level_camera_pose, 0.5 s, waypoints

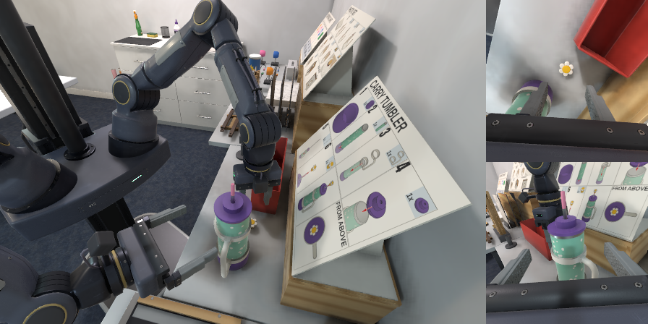R -83 383 244, 78 14 62, 62 0 -78, 110. L 45 471 395, 1 100 -3, 98 0 20, 56. Base. Camera 1388, 2 64 77, 100 -3 0
R479596311578514562562500422110 L511618349501600497598500520056 B500500500

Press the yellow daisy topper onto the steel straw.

L511630349500600500599500514056
